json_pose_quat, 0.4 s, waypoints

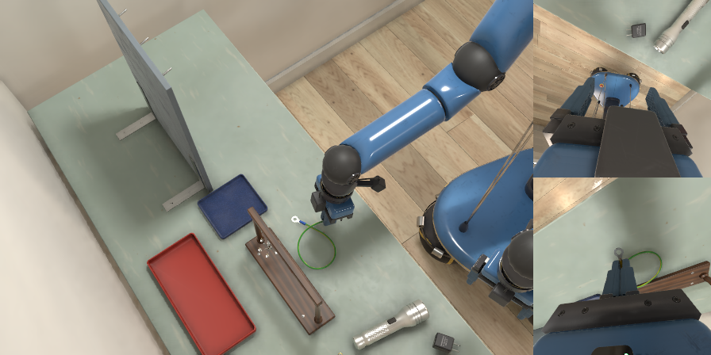R 560 -371 55, 14 -4 -99, 52 85 4, 5. L 532 -4 182, 0 0 -100, 0 -100 0, 94. Base. Camera 969 -59 1338, -28 -34 -90, -63 77 -9
{"right": {"position": [0.560, -0.371, 0.055], "rotation": [0.071, 0.272, 0.960, -0.001], "gripper": 0.005}, "left": {"position": [0.532, -0.004, 0.182], "rotation": [0.000, -1.000, 0.000, 0.000], "gripper": 0.094}, "base": [0.000, 0.000, 0.000]}

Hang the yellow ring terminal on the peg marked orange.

{"right": {"position": [0.554, -0.383, 0.137], "rotation": [0.065, 0.421, 0.900, 0.099], "gripper": 0.000}}
